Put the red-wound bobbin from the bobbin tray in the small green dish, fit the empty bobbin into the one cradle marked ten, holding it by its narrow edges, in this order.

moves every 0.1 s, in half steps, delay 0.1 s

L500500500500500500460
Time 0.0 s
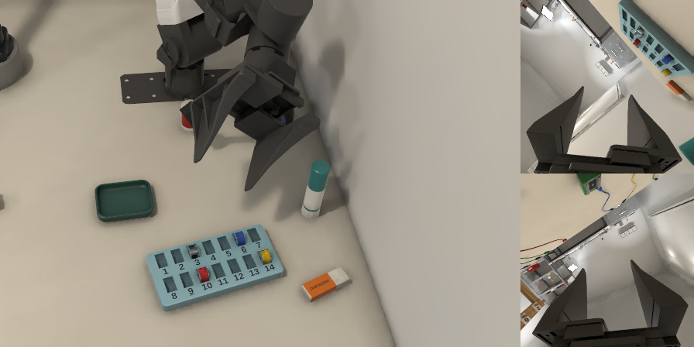C549 R349657372527525407588455513075 L505655381487519403582557500075

L495512489511496491460
L490528473528492478460
L486542458545488465475
L487550453553486457500
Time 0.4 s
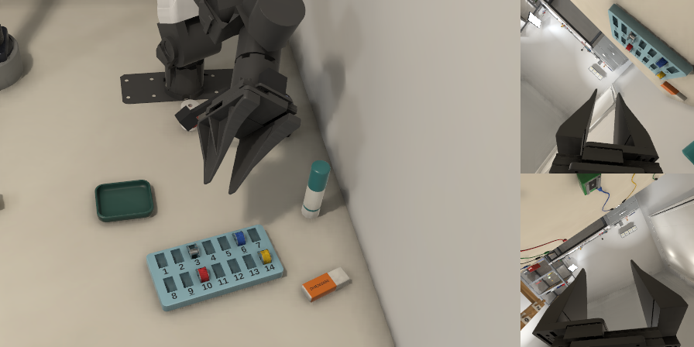C549 R349657372527525407588455513075 L503659377493532405587549510026

L484560454557486455500
L484564457557486455500
L487558463551488460500
L494546471539490469500
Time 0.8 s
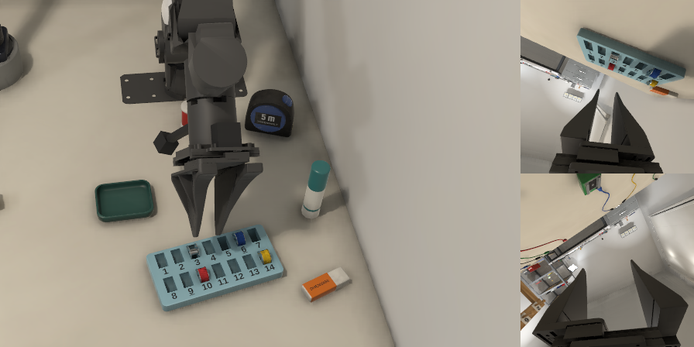C549 R349657372527525407588455513075 L501670368516564425594513532026

L497532483524494480500
L499516492
hold
hold
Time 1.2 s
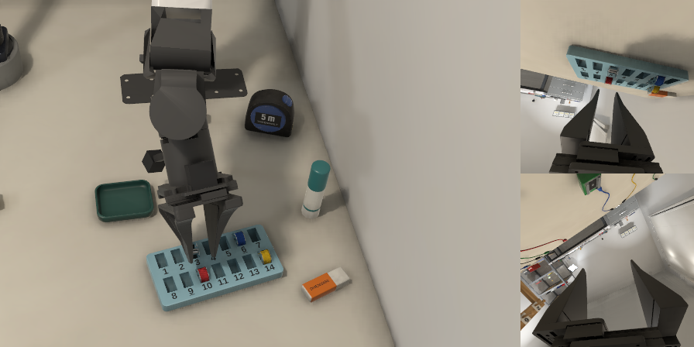C549 R349657372527525407588455513075 L500675365527572435593498536026

L503514492503500500500
L505528489
L504532488
L504526491500498500500
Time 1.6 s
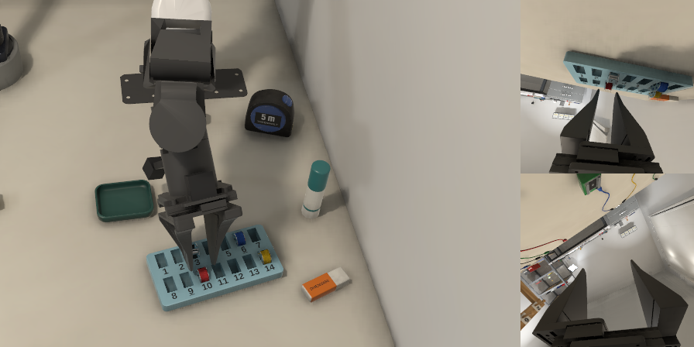C549 R349657372527525407588455513075 L501679364527573437593497536026

L504518495
hold
L502506501
L502506501503500500483
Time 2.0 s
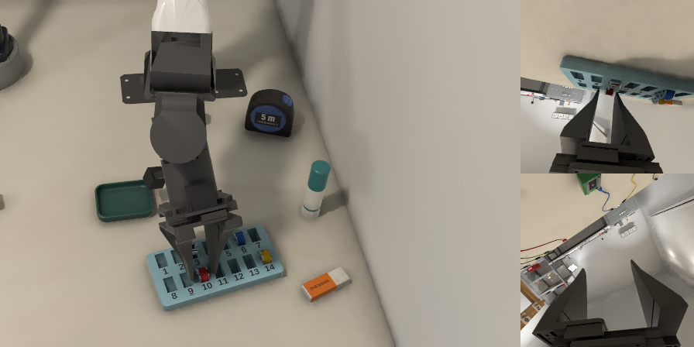C549 R349657372527525407588455513075 L501681363527572436593497536026

hold
hold
hold
L500508503502500501500
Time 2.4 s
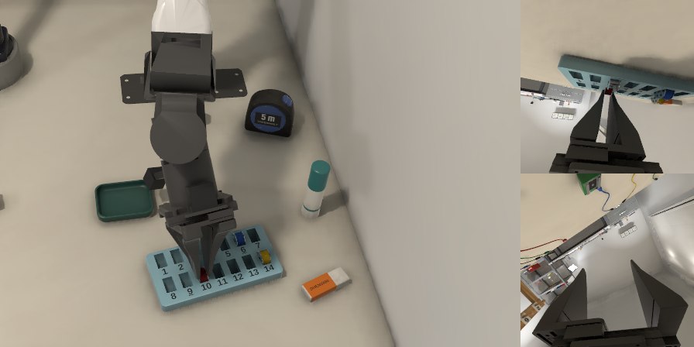C549 R349657372527525407588455513075 L501681362527572436593497536011

L500508503502500501497
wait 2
L501490506
L501474506
L500458503
L495452504
L463456535
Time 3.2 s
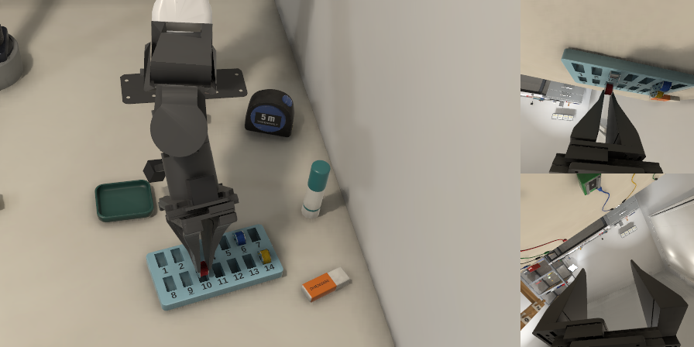C549 R349657372527525407588455513075 L501677363527573437593497536011

L425468574
L398488601
L396508610501500498500
L416530600504498498500
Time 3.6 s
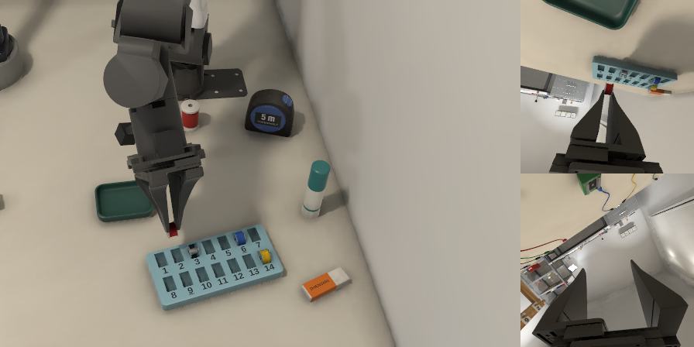C549 R349657372527525407588455513075 L488670375526572436594498535011

L436538582
L465528552
hold
hold
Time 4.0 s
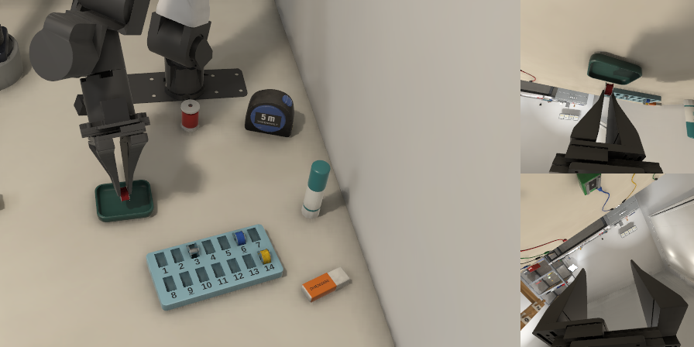C549 R349657372526525407588455513075 L474676390526573437593497536011

hold
L502512501
L502522501
L502526501
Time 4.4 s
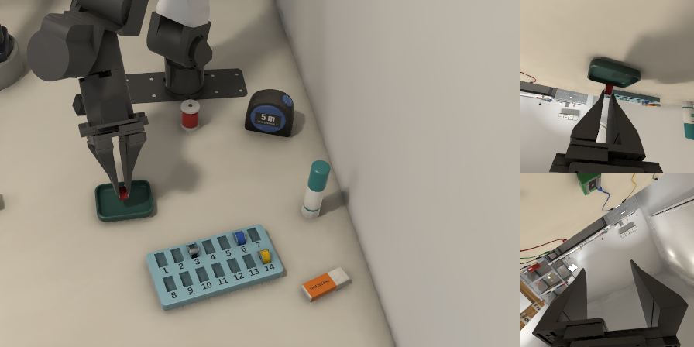C549 R349657372527525407588455513075 L473677390526573437593497536011

L502522501501498498520
hold
hold
hold
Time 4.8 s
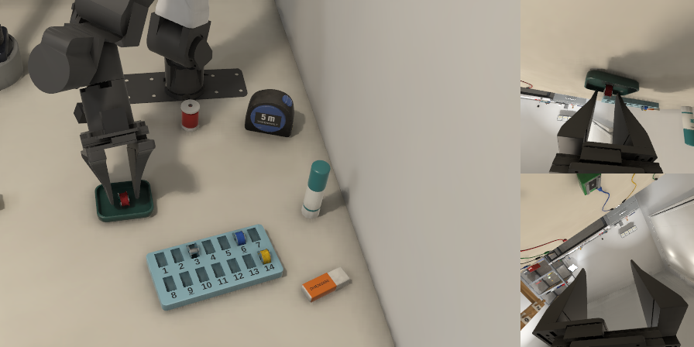C549 R349657372527525407588455513075 L473681391527573438593496536031

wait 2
L506482495508518496500
L515464489520540492500
L526454477533564489500
L539460466539582486500
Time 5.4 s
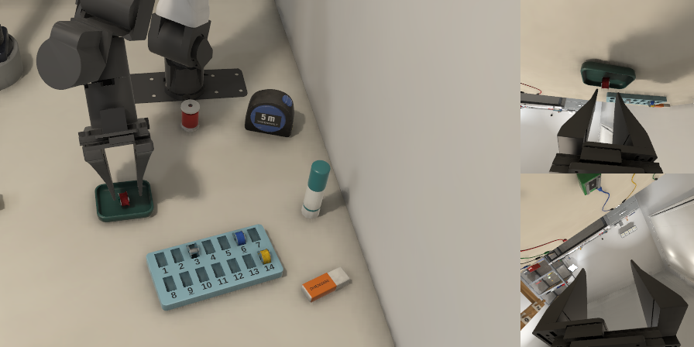C549 R349657372526525407588455513075 L476676389516580443599488511031

L550472462545592485500
L554486463548592485500
L556498459549592483500
L558506458547590482500
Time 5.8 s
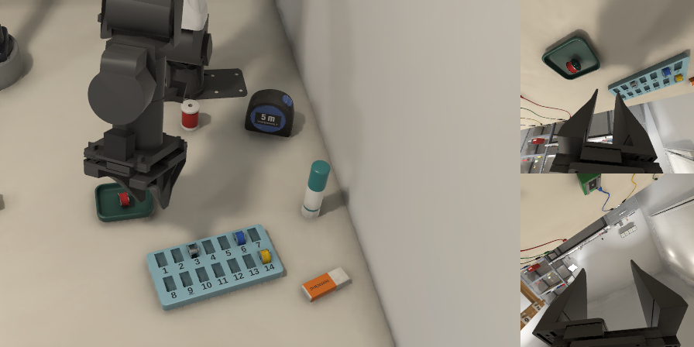C549 R349657372527525407588455513075 L485672382498593464587484454031

L554516460546586484500
L546524464542578486500
L532528476531558491500
L521528485521538495500
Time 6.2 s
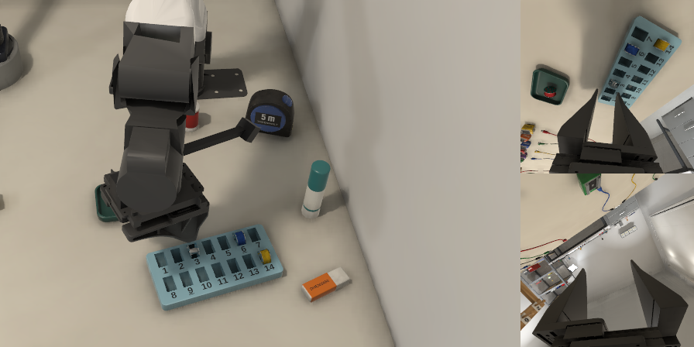C549 R349657372527525407588455513075 L495675375496600496547498412031

L510518493510518497500
L504508495504506498500
hold
hold
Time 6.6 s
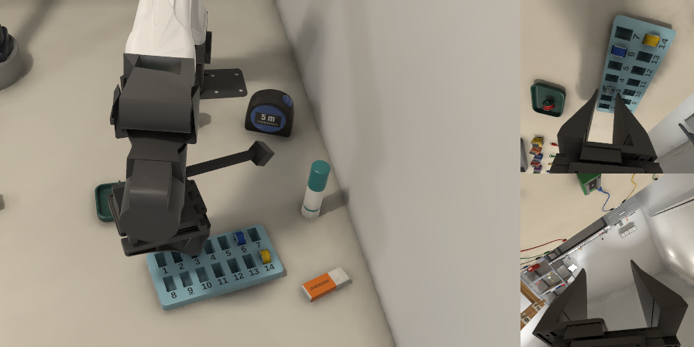C549 R349657372527525407588455513075 L496678374498600502535503407031

L507512500501502498500
L507520500
L503524502
L502520501
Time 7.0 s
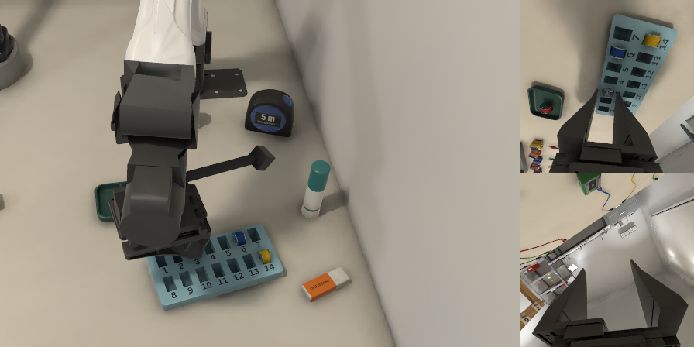C549 R349657372527525407588455513075 L497680373498600503535503406031

L503520500
L503520500
L503522500
L504522501501500498487
hold
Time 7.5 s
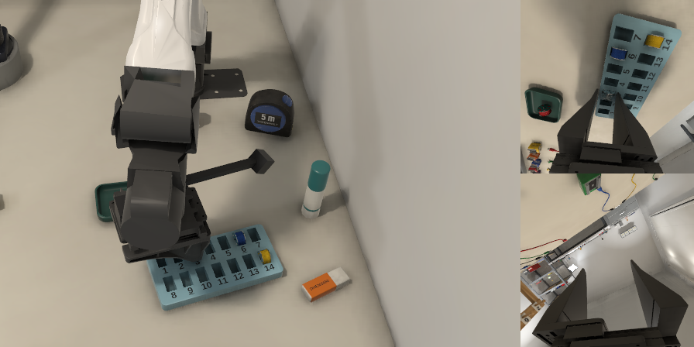C549 R349657372527525407588455513075 L497681373498600502535502406026

L502522504
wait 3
L502508501
L500496500
L500490500
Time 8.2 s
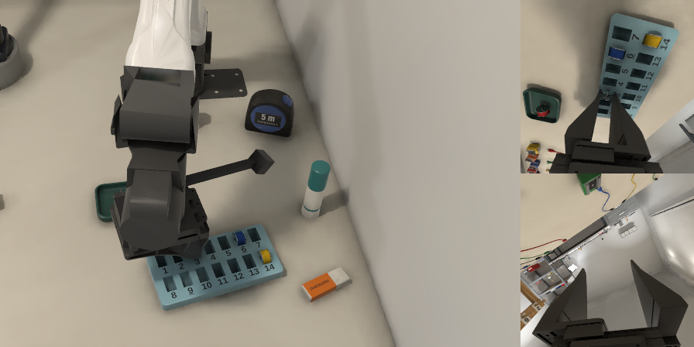C549 R349657372527525407588455513075 L497681373499600502535502406020

L502488497
L500488497
L501486498
L501486498
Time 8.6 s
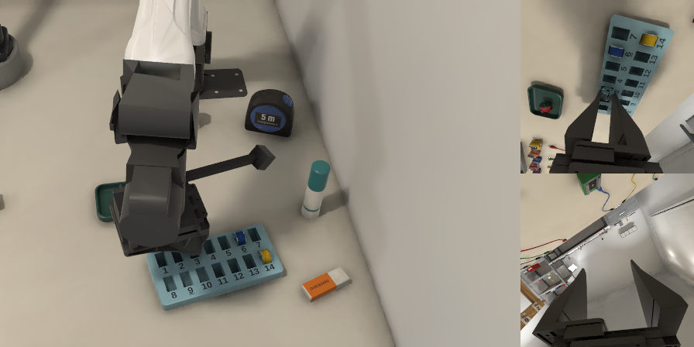C549 R349657372527525407588455513075 L497678373499600503535503406020

L504484495500500497500
L507486480506502482500
L517490463511502468500
L517500456512502462500
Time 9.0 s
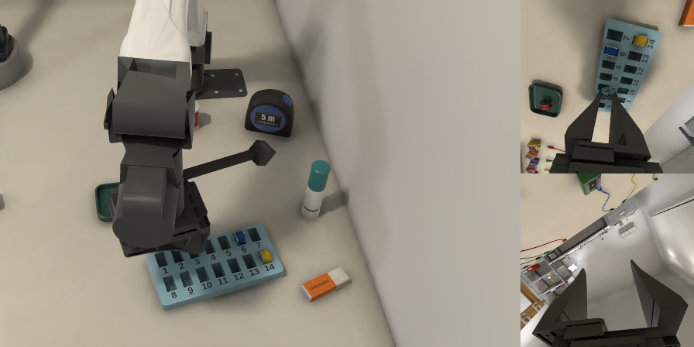C549 R349657372527525407588455513075 L498676371506600505535503406020

L514508463512500467500
L506514477508500479500
L501514491
L500512500
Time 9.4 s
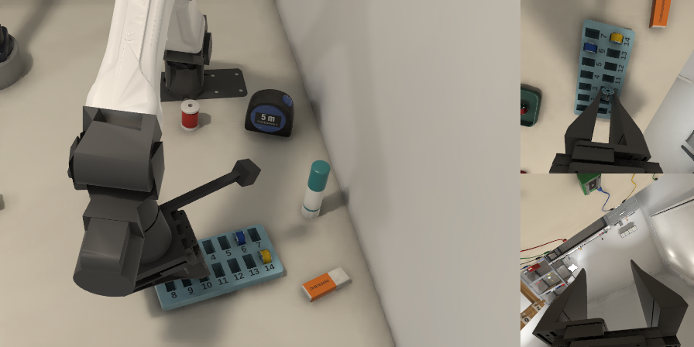C549 R349657372527525407588455513075 L501677364525596512534503406020

L500512500
hold
hold
hold
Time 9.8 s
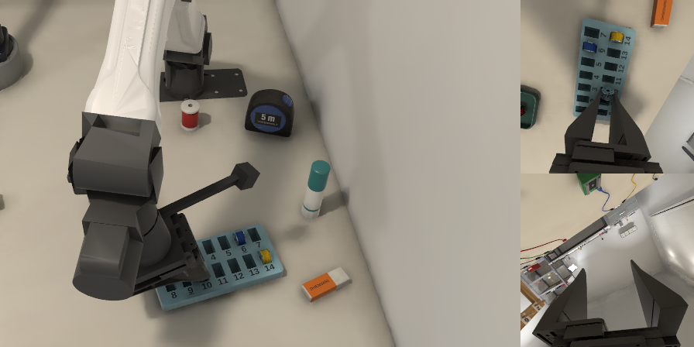C549 R349657372527525407588455513075 L501678364524596512534503406020

L499508502
L496508502
L492506501
L490506497500500500500
L491508496497500508500
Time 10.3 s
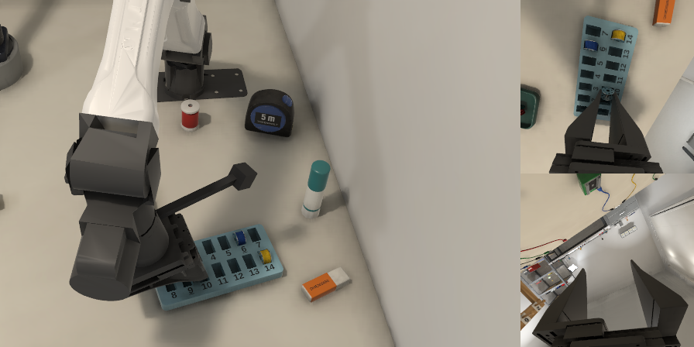C549 R349657372527525407588455513075 L500679364525596512534503406020

L492508497493500517500
L492512497490500527500
L494512498487500535500
L497514498488500533500
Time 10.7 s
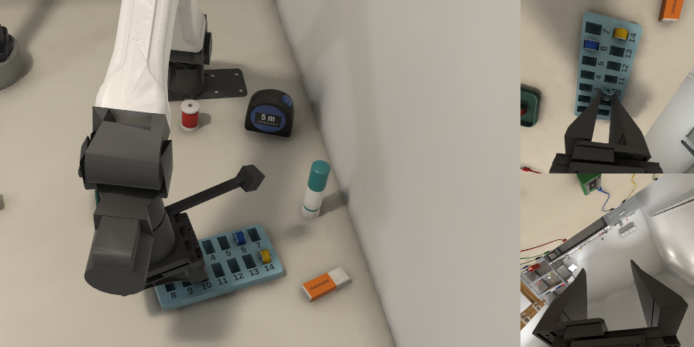C549 R349657372527525407588455513075 L500680365514599508535503406020

L500512500491500526500
L499508502494500515500
hold
hold
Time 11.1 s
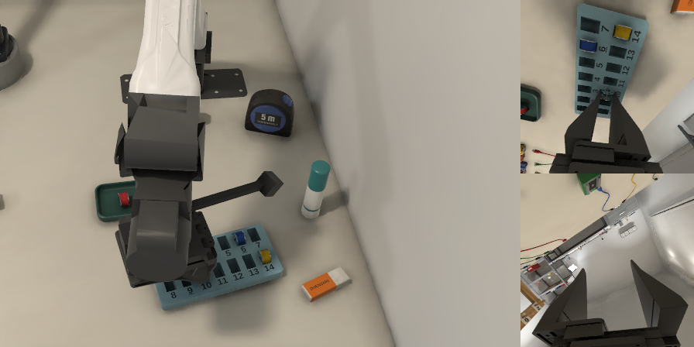C549 R349657372527525407588455513075 L500681364500600502535502406020

L499506502500500503515
hold
hold
hold
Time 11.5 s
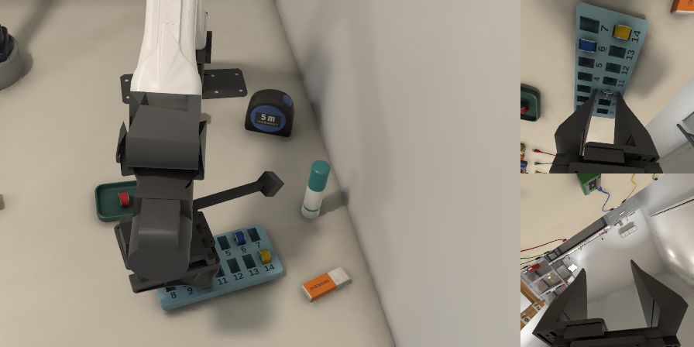C549 R349657372527525407588455513075 L500681364500600502535501406035

L499502502
L499484502
L499462502499500502500
L499438504483500500500
L496424512464500499500
L495420524455500497500
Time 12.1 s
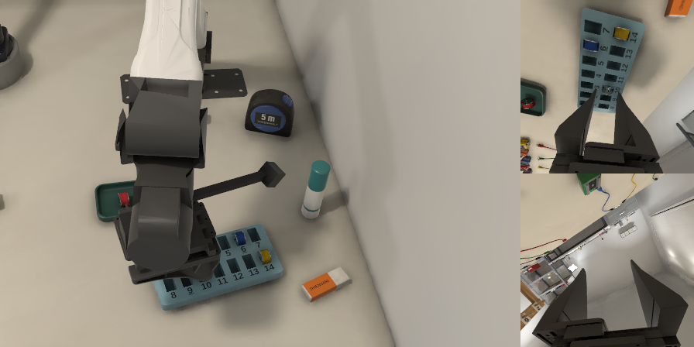C549 R349657372527525407588455513075 L500674365501600495535496406035

L495432528461500496500
L495462521476500495500
L497488510
L499502504500500500500
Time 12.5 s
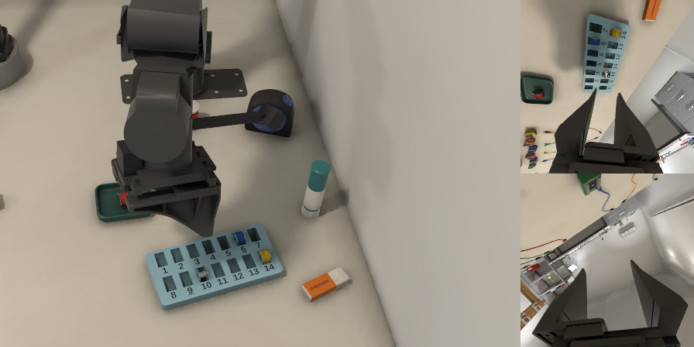C549 R349657372527525407588455513075 L499662369503596473534473410035

hold
hold
hold
hold
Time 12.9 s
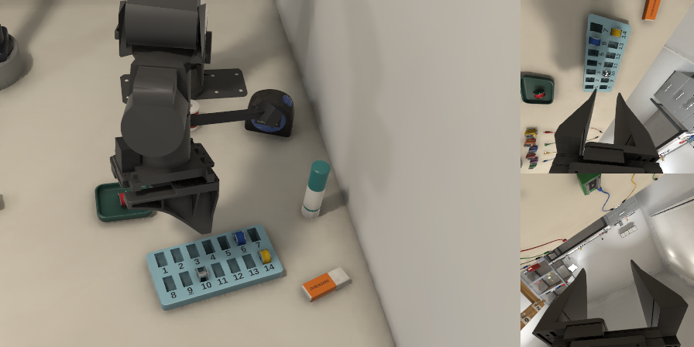C549 R349657372527525407588455513075 L499662369503596473534473410035

hold
hold
hold
hold
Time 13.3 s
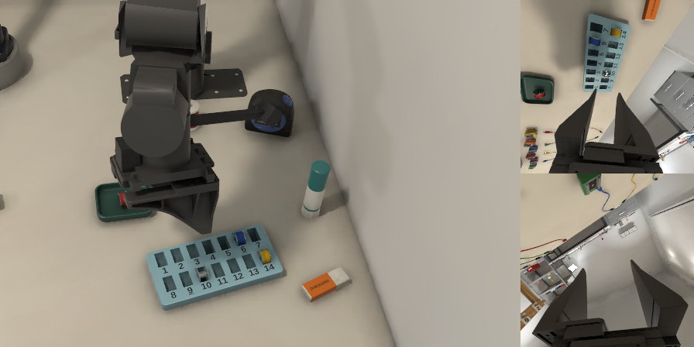C549 R349657372527525407588455513075 L499662369503596473534473410035

done
